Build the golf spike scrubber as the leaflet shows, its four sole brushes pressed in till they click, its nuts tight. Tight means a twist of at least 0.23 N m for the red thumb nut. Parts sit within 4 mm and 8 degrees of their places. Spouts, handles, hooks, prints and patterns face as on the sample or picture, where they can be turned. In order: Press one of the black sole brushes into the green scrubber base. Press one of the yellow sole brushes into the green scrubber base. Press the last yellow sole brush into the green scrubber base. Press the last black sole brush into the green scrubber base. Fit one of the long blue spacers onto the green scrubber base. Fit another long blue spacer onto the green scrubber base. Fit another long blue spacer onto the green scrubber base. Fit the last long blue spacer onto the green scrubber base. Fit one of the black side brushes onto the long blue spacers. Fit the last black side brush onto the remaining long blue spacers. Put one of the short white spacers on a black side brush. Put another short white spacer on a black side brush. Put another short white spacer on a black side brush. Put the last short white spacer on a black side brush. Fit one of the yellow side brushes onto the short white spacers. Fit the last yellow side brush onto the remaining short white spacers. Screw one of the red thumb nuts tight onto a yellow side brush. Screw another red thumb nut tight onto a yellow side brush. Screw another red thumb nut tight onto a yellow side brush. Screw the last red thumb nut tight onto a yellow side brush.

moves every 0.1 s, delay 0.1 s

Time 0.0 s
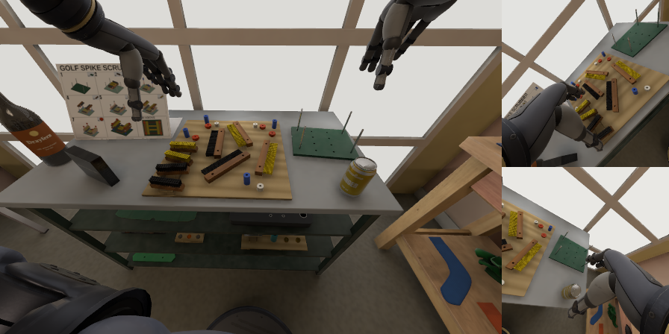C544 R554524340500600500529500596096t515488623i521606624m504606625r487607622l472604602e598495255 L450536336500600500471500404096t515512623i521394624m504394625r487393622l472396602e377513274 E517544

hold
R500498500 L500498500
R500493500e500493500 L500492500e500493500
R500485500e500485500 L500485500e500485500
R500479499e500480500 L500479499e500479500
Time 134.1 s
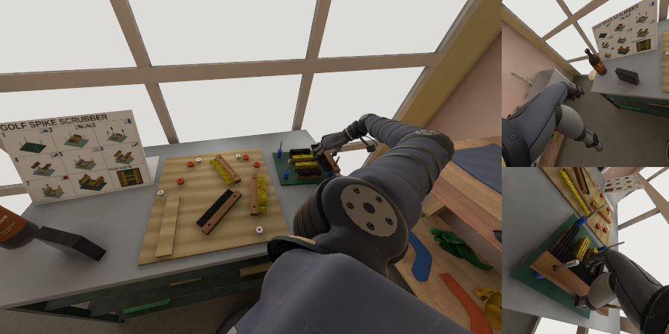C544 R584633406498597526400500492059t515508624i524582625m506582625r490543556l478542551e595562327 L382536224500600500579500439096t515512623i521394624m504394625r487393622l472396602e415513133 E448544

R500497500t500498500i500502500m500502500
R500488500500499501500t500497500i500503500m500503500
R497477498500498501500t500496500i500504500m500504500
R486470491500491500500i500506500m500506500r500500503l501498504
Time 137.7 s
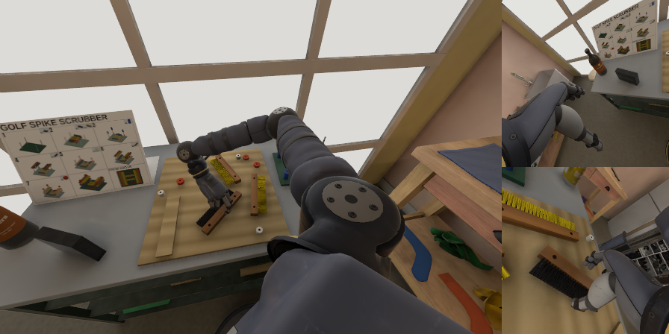C544 R467638341493599488584500445072t515503624i524590625m506590625r490540566l479540559e521564360 L382536224500600500579500439096t515512623i521394624m504394625r487393622l472396602e415513133 E448544

R500514501
R500514500
R500511500
R500506500
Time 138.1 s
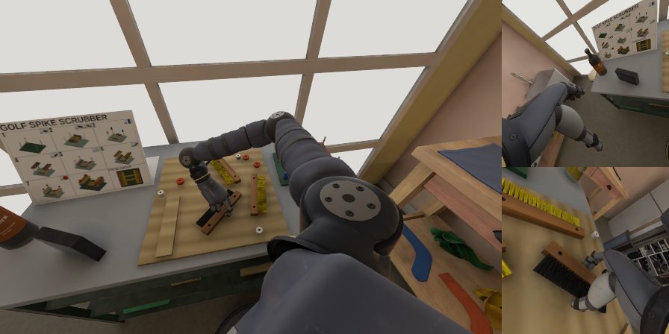C544 R467644341493599488584500445072t515503624i524590625m506590625r490540566l479540559e519567360 L382536224500600500579500439096t515512623i521394624m504394625r487393622l472396602e415513133 E448544

hold
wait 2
R500500500t500505500i500493500m500495500
hold
Rt500505500i500493500m500495500
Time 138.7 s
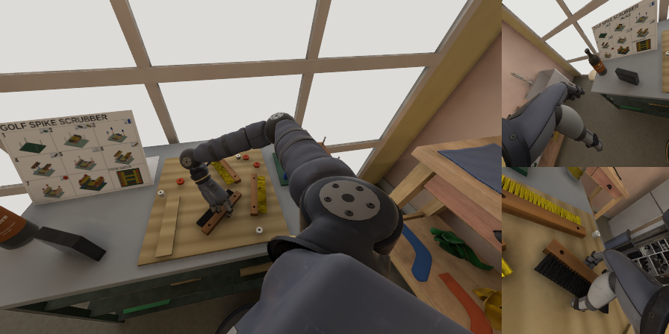C544 R467645342492599488584500445070t515504624i524588625m506589625r490540566l479540559e519568360 L382536224500600500579500439096t515512623i521394624m504394625r487393622l472396602e415513133 E448544

Rt500505500i500494500m500495500
Rt499500500i500499500m500495500
Rm500495500
Rt500507500i499497500m500499500
Rt501515499i499493500m500497499r500500498l500500498
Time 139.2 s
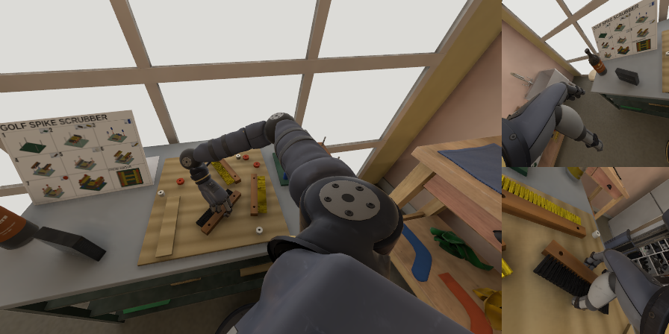C544 R467645342492599488584500445062t515506624i524583625m506582625r490540566l479540559e519568360 L382536224500600500579500439096t515512623i521394624m504394625r487393622l472396602e415513133 E448544

Rt502521499i499491500m500494499r500500497
Rt501519499m500492499r500500497l501500497
R501494500t501519498i499489499m500491498r500500497
R502482501500502500500t501518498r500500497l501500498
R509474507500508500500r500500497l500500498
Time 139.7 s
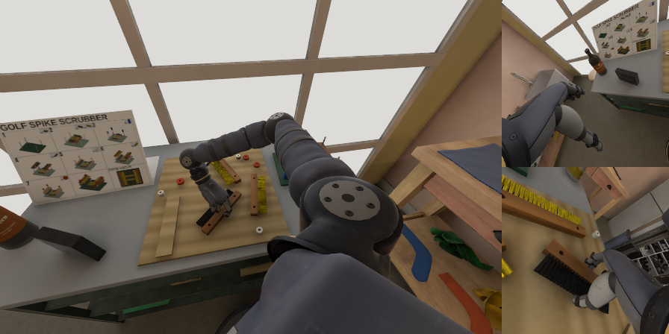C544 R467644342493599488584500445059t515509625i524583625m506583625r490540562l479540556e519568360 L382536224500600500579500439096t515512623i521394624m504394625r487393622l472396602e415513133 E448544

R520471515500518500500e535485503
R527474521500525500500t501519498r500501497l500500498e546485501
R530480524500528500500e547488498
R531483525500529500500e546489495
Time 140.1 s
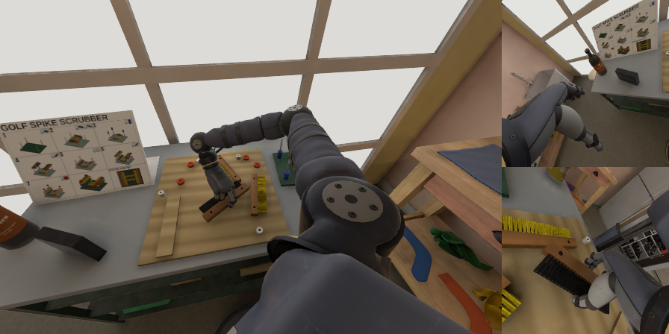C544 R474633347490599491568500427058t515509624i524582625m506582625r491540559l479540554e533562361 L382537224500600500579500439096t515512623i521394624m504394625r487393622l472396602e415513133 E448544

R530484524500529500500r499501498l500501499e547492491
R530484523500529500500e544494489
R530484524500529500500e542492487
R531484524500529500500r500502499l500501499
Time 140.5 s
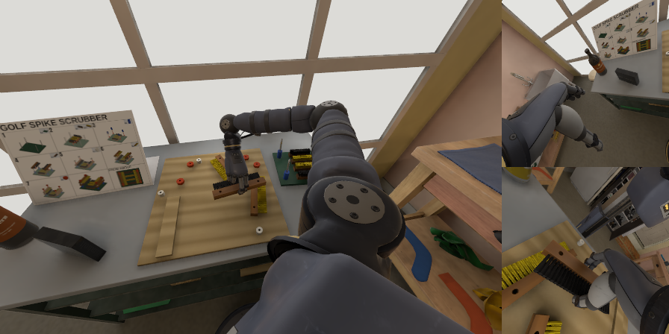C544 R487626358487599496530500405058t515509624i524582625m506582625r490541557l479541552e553558357 L382536224500600500579500439096t515512623i521394624m504394625r487393622l472396602e415513133 E448544

R531484524500529500500
R530484524500529500500
R529484524500529500500
R529484524500529500500
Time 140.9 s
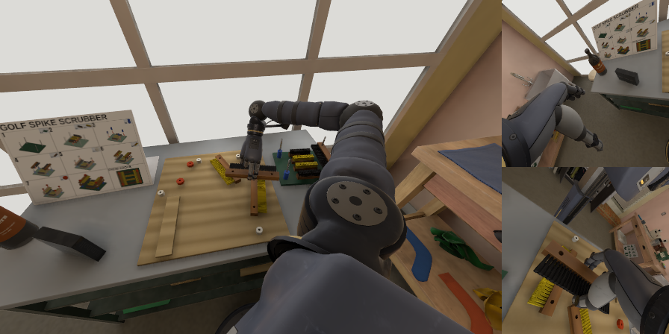C544 R500619369486599502486500401058t515509624i524582625m507582625r490543556l478542551e569556350 L382536224500600500579500439096t515512623i521394624m504394625r487393622l472396602e415513133 E448544

R530484524500529500500
R530485524500529500500
R530487524500529500500
R529489524500529500500
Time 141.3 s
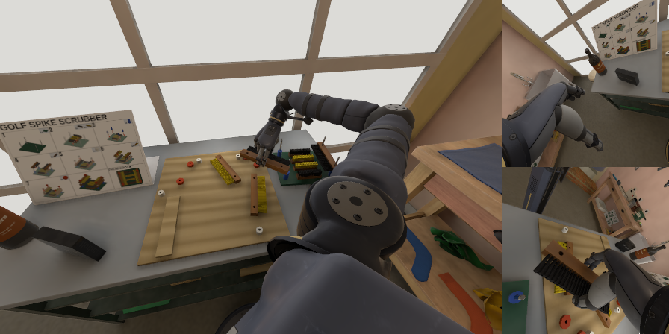C544 R514612380488599508445500417058t515509624i524582625m506582625r490543556l478542551e581554342 L382536224500600500579500439096t515512623i521394624m504394625r487393622l472396602e415513133 E448544

R529492524500529500500
R529495524500529499500
R529497524500529499500e515501485
R529498524501529500500e512502486
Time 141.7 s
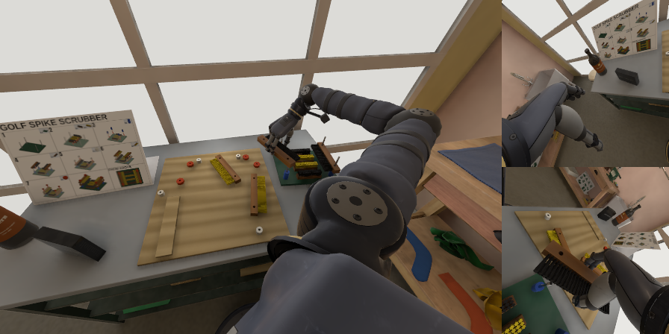C544 R527608391493599511414500449058t515509624i524582625m507582625r490543556l478542551e589553335 L382536224500600500579500439096t515512623i521394624m504394625r487393622l472396602e415513133 E448544

R529498524501528500500e511501488
R524504519500523500500
R513514511500513500500
R505516505501505500500
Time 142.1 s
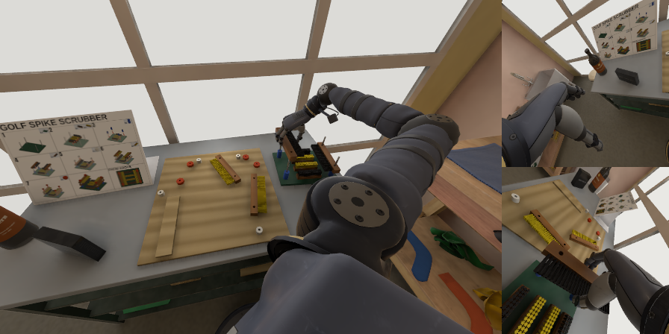C544 R539608401498599513401500487058t515509624i524582625m507582625r490543556l478542551e593554329 L382536224500600500579500439096t515512623i521394624m504394625r487393622l472396602e415513133 E448544

R501508502
R500502500500500500500
hold
hold
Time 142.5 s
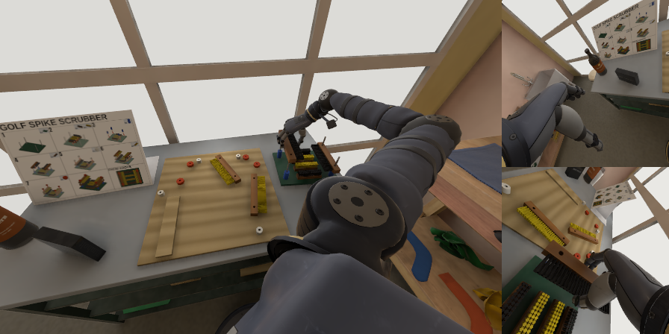C544 R540613402498599514400500491058t515509624i524582625m507582625r490543556l478542551e593554329 L382536224500600500579500439096t515512623i521394624m504394625r487393622l472396602e415513133 E448544

hold
R498501500500501500500
R498503501
R499506500
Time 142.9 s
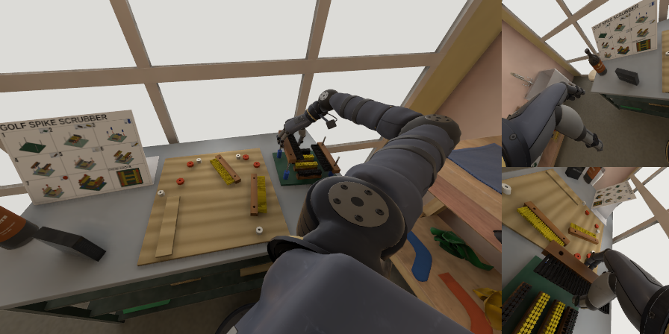C544 R540613402499599514400500492058t515509624i524582625m507582625r490543556l478542551e593554329 L382536224500600500579500439096t515512623i521394624m504394625r487393622l472396602e415513133 E448544

R500508500
R500509500
R500509500
hold
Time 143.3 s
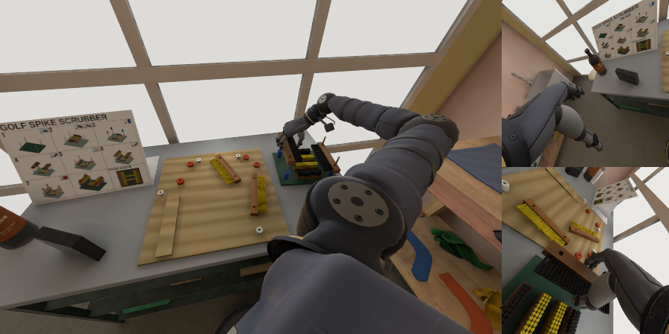C544 R540617403499599514400500492058t515509624i524582625m507582625r490543556l478542551e593554330 L382536224500600500579500439096t515512623i521394624m504394625r487393622l472396602e415513133 E448544

R500501500
hold
hold
R500507499
R500514500
